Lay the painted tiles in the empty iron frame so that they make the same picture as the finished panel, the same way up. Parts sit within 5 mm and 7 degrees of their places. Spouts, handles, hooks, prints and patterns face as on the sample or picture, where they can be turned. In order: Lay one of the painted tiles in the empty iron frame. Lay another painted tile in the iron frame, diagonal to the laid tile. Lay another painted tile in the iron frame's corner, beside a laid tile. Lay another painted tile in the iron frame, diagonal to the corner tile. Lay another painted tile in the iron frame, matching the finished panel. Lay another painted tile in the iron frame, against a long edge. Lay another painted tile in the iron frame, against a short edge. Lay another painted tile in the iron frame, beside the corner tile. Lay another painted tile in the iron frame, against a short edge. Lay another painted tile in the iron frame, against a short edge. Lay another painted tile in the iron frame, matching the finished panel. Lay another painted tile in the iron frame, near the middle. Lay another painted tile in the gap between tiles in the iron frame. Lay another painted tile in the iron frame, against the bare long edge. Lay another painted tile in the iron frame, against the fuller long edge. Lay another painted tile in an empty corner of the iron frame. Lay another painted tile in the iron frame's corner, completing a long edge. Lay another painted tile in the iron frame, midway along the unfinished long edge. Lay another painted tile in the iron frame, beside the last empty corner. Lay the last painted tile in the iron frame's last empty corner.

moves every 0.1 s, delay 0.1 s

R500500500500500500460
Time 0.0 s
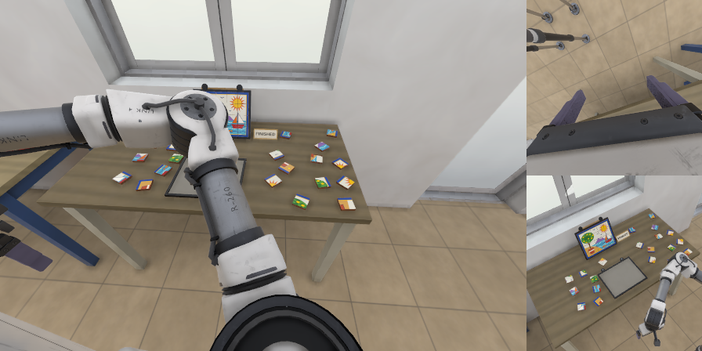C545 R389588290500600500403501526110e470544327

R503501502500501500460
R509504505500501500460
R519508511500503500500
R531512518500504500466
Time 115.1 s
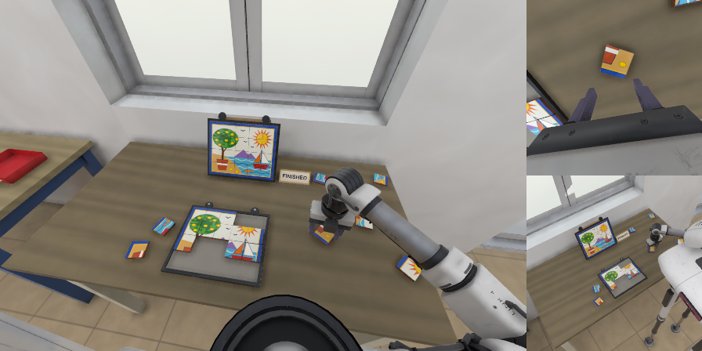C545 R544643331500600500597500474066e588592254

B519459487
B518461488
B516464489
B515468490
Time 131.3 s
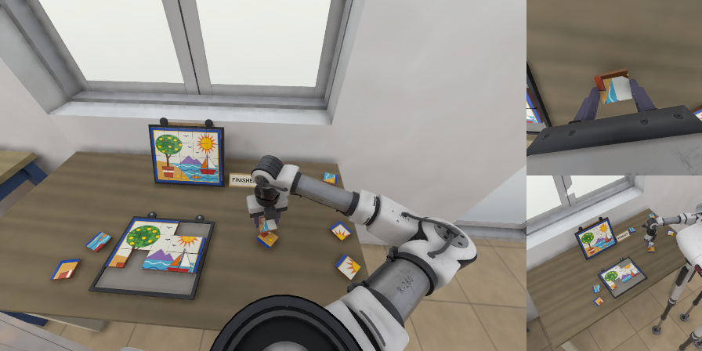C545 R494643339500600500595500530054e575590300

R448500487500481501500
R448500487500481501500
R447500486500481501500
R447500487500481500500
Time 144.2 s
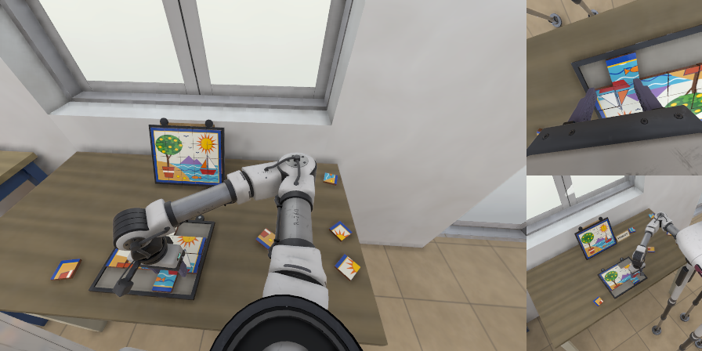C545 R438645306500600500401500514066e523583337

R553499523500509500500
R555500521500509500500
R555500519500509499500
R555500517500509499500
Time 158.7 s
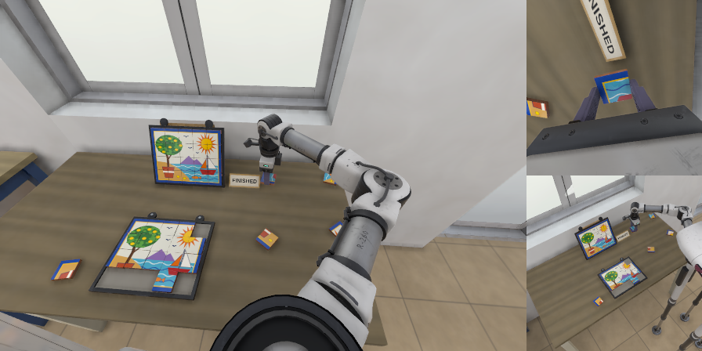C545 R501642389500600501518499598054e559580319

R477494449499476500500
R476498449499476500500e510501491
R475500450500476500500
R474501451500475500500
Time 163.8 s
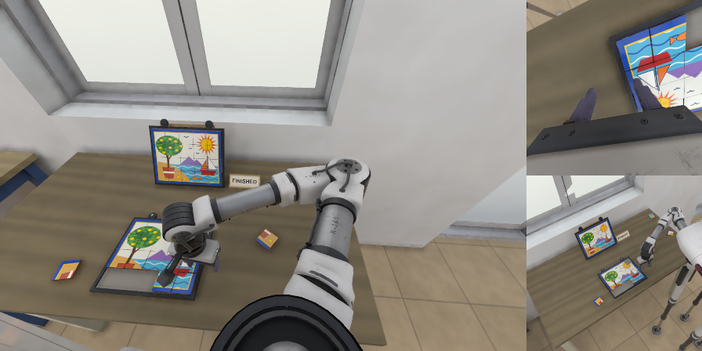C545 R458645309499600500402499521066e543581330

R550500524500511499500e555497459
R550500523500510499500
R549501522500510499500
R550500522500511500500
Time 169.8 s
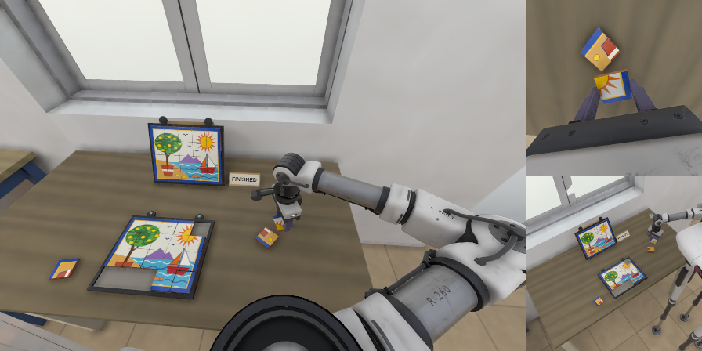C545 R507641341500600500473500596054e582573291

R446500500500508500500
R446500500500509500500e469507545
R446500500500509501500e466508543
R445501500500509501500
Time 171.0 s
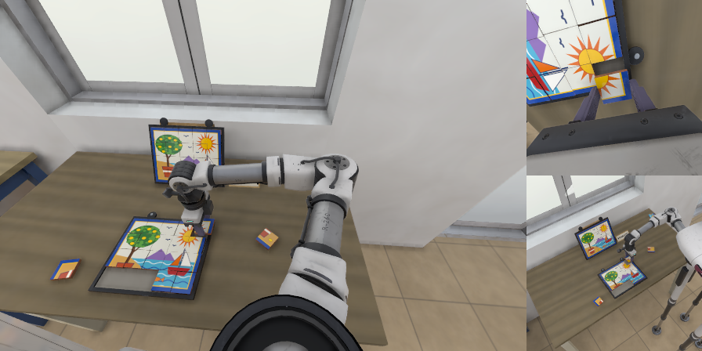C545 R447648341501600500506500600054e537580333

R494504500500501501500
hold
hold
hold
hold
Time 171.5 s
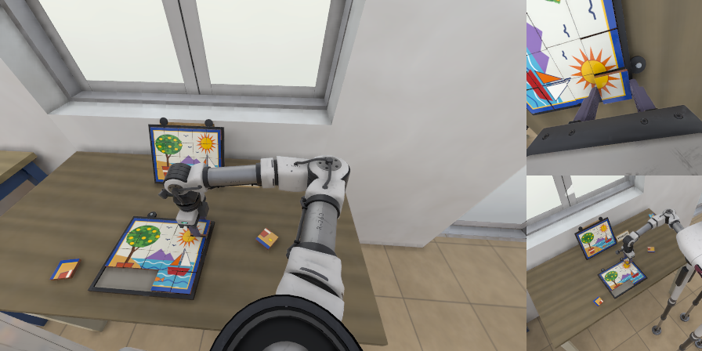C545 R444650341500600500508500600054e534583334

hold
R500501500
R500502500
R500503500
R500504500
R499504499
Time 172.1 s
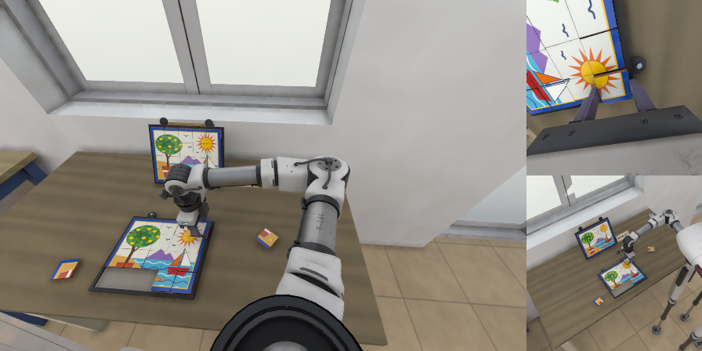C545 R444651341500600500508500600054e534583334

R497504497
R498503498
R499503499
hold
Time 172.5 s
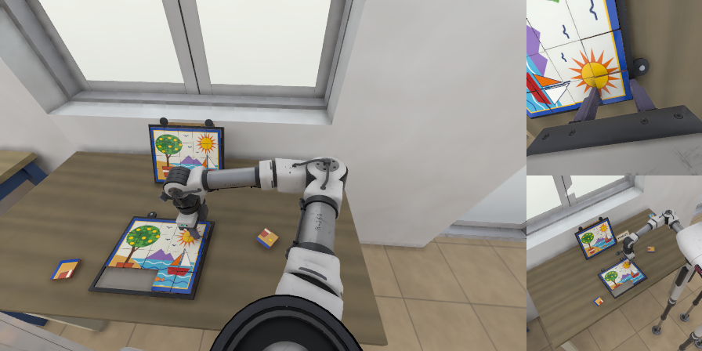C545 R443652341500600500508500600054e533584334

R501501499500499500512
hold
R501500500
hold
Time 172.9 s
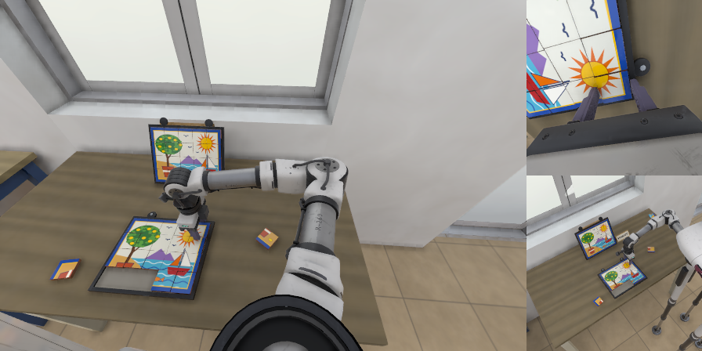C545 R444653341500600500507500600066e533584334

hold
hold
R500494500
R501488500
R506484503500501500500
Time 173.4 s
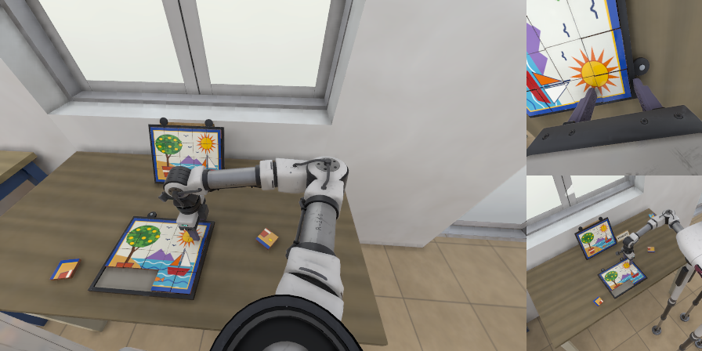C545 R444650341500600500507500600066e534583334

R513484507
R526486513500502500500
R537490518500502500500
R545495522500503500500
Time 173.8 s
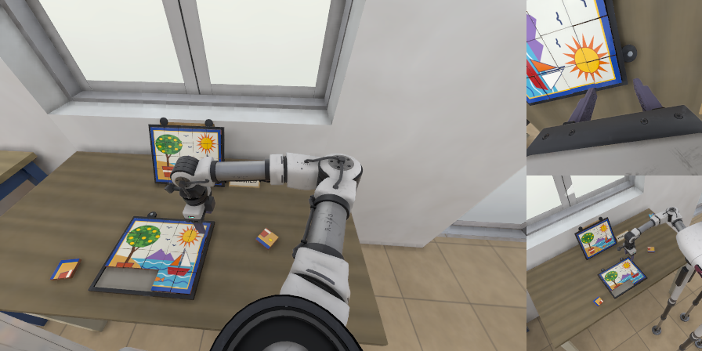C545 R451645344500600500509500600066e539580332

R548499523500503500500
R549500524500503499500
R549500524500503499500
R549500524500503500500e529501477
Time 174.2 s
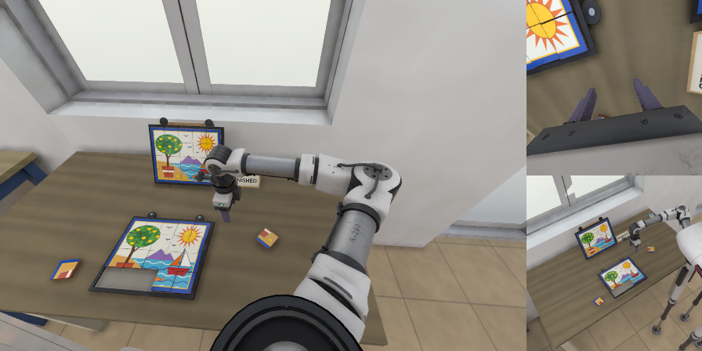C545 R474644355500600500514500599066e557578321

R549500524500503500500e527502477
R549500524500503500500
R549500524
R549500524500502499500
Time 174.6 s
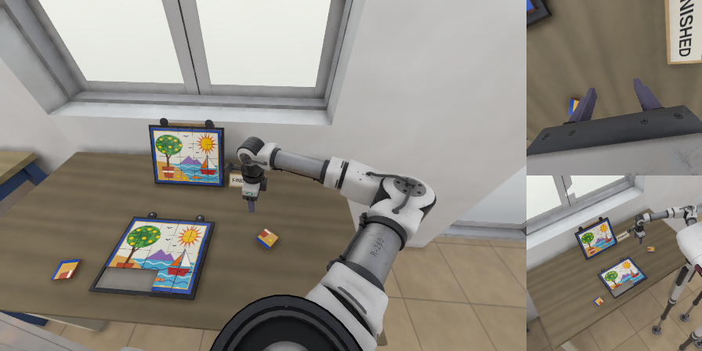C545 R491645364500600500517500599066e565579314

R549500524500503499500
R548500524500503500500
R549500524500503500500
R549500524500503500500
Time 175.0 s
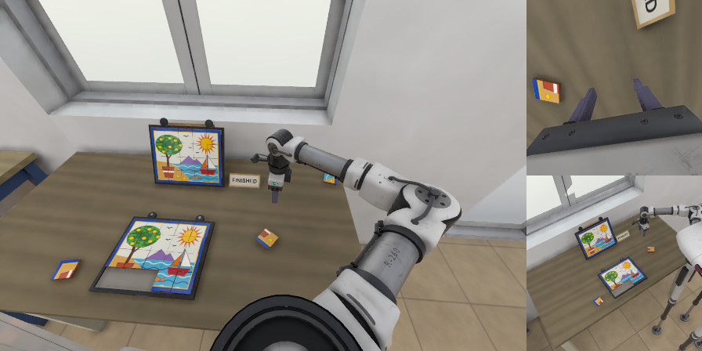C545 R514645375500600500521500598066e572578306

R549500524500503500500
R549500524501503500500
R548500524501503499500
R548501524500503499500
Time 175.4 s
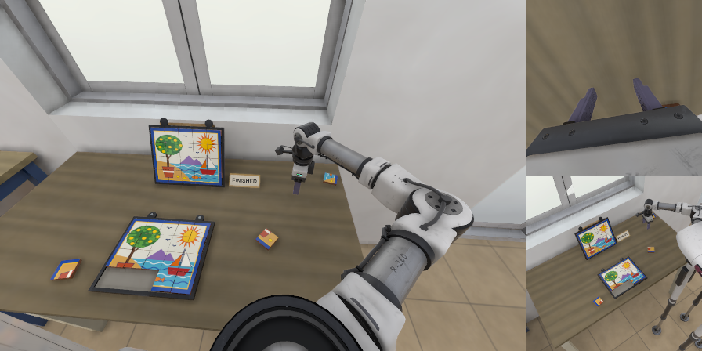C545 R532645384499600500525500597066e574578304

R548502524500503499500
R549505524500503500500
R548507524501503500500
R547508523501503500500
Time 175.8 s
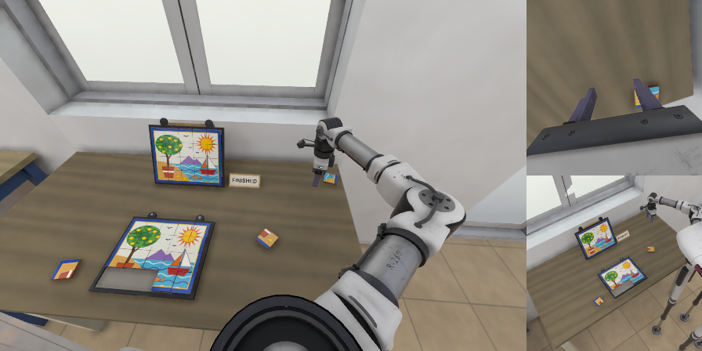C545 R553646394499600499529501596066e572579306

R543508521501502499500
R534508516500502499500
R524508512
R513506507
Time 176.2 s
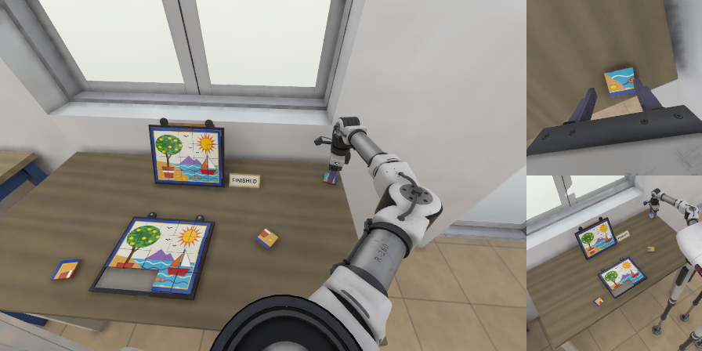C545 R569649402499600500532500595066e568581311

R505504503
hold
hold
R500500501
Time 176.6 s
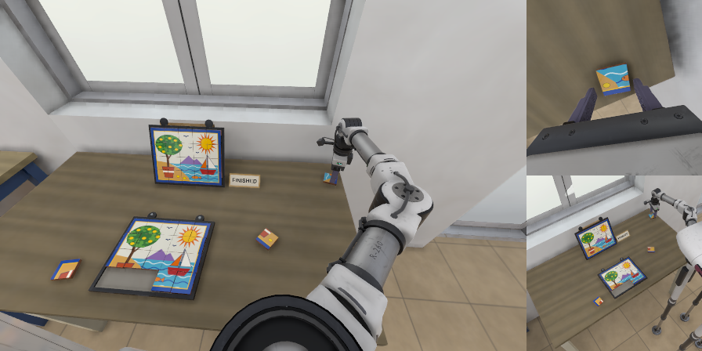C545 R571651403500600500532500595066e565582313

hold
R500500500
hold
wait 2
R498504501500501500500
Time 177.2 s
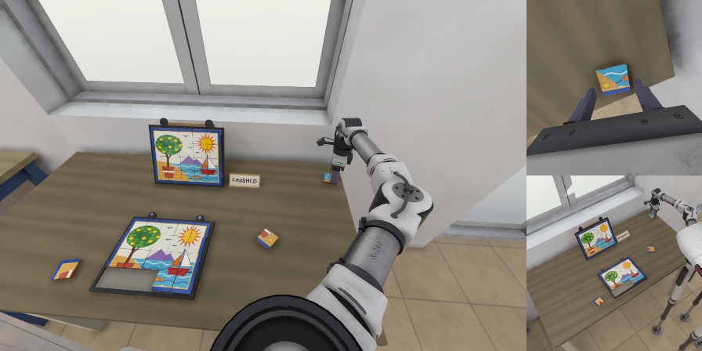C545 R571651403500600500532500595066e565582313

R497507502
R497510502500501500500
R498509501
R499507500
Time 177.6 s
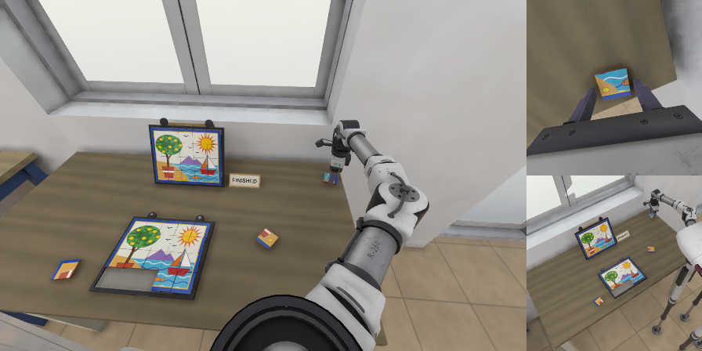C545 R570654404500600500534500594066e565583314

R499504500
R500502500
R500501500
R500500500500500500479
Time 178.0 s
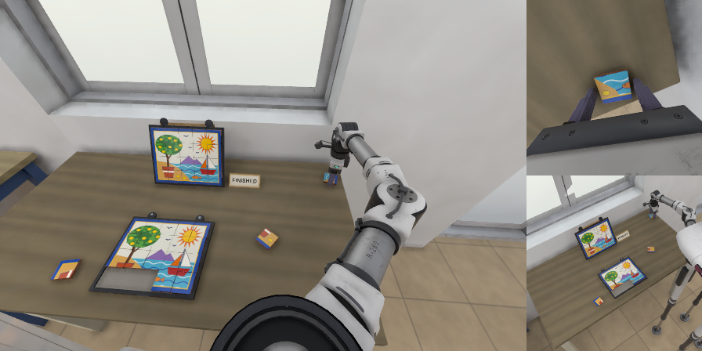C545 R570655404500600500534500594066e564585314

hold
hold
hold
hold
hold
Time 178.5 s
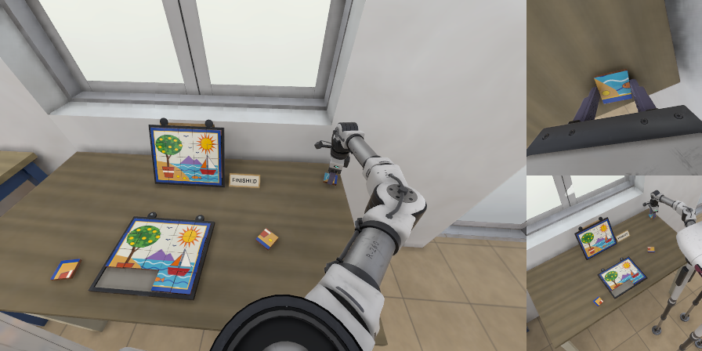C545 R570655404500600500534500594054e564585314

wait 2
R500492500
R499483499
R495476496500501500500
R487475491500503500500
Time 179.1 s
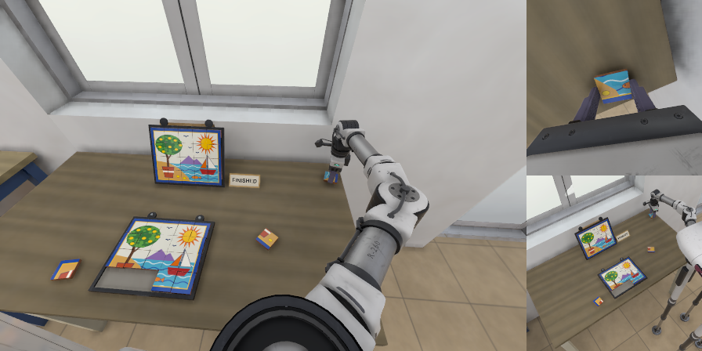C545 R570652404500600500534500594054e565583314

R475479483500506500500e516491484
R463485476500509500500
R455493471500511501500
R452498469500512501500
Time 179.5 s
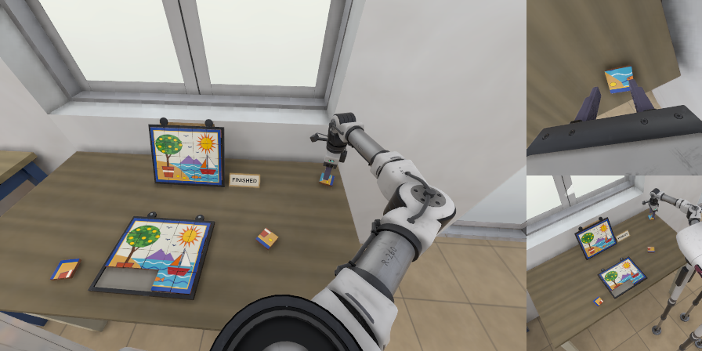C545 R560643397501600501541499591045e571578307

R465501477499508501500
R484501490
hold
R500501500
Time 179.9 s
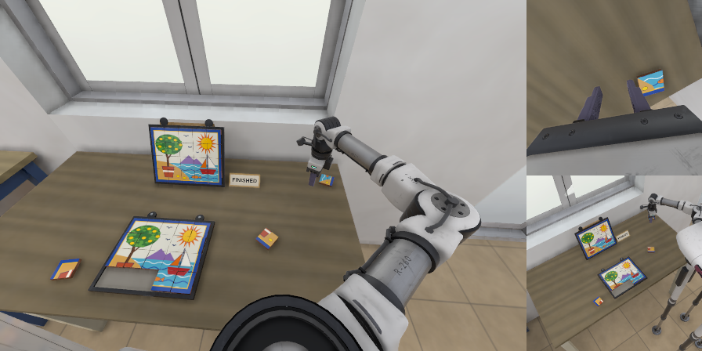C545 R546643388500600500551500586045e575577303

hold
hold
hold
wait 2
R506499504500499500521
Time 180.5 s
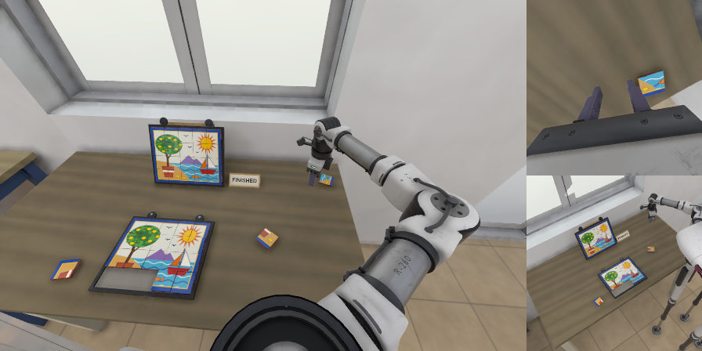C545 R546643388500600500551500586045e575577303

R515500510500498500500
R529503520500495500500
R539508527500493500500
R537513526500494499500
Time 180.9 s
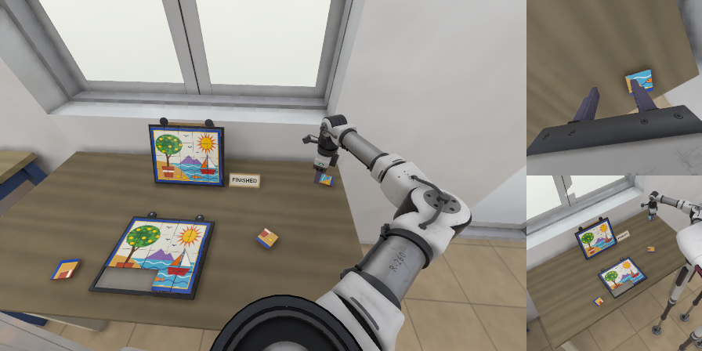C545 R555643394500600500547500589063e573578305

R528517519500495499500
R516515511
R507511505
R501506501
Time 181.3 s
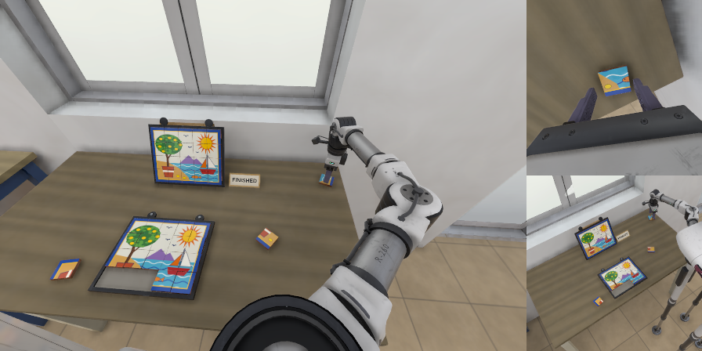C545 R565650401500600499541501591066e567582311

hold
R500500500
hold
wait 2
R500504500
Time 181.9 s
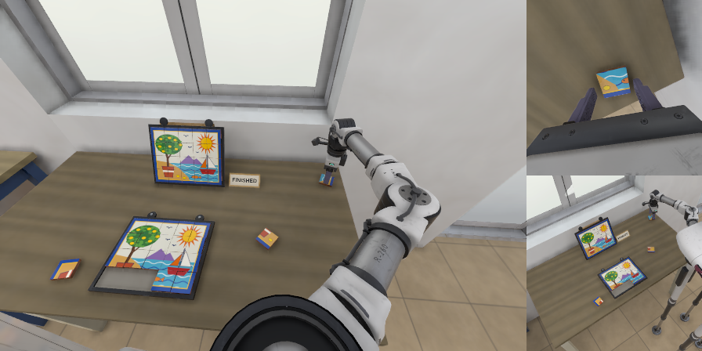C545 R565650401500600500541500591066e567582311

R500508500
R500510500
R500509501
R500507500
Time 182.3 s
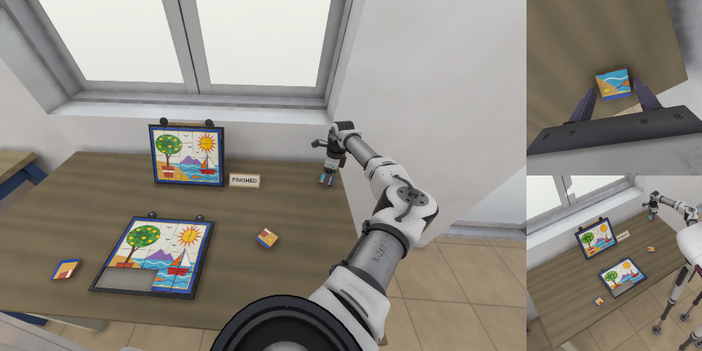C545 R565654401500600500541500591066e567584312

R500505500
hold
hold
R500500500501500500479
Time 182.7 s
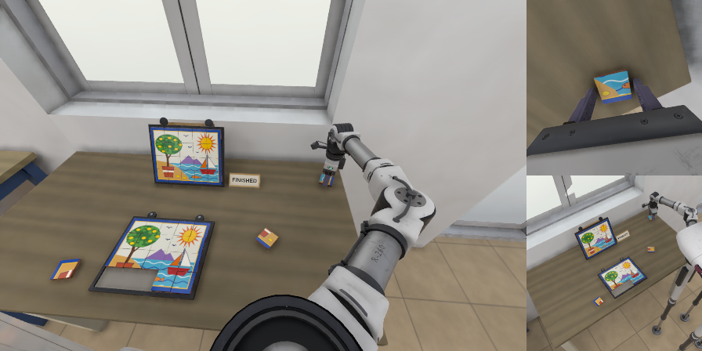C545 R565655401500600500541500591066e567584312

hold
hold
hold
hold
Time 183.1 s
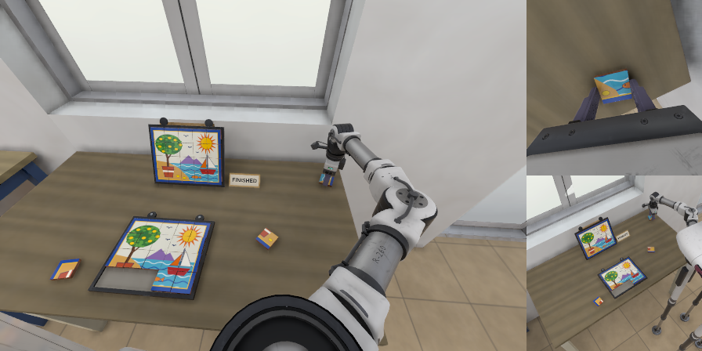C545 R565655401500600501541499591054e567584311

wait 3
R500491500
R499483499
R495476496500501500500
R487475492499503501500
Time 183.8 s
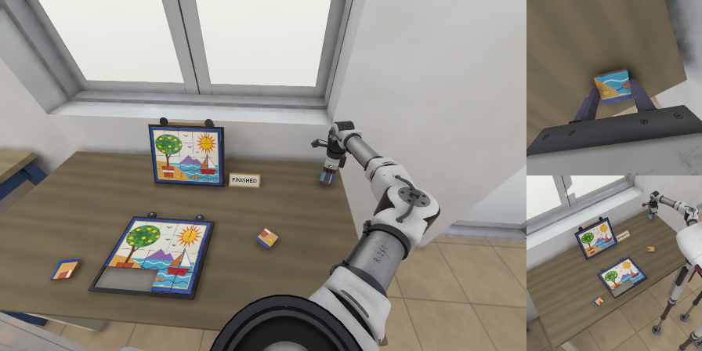C545 R565652401500600501541499591054e568582311

R475478484500505501500
R464485476500508500500
R457492471500510500500
R454498470499511500500
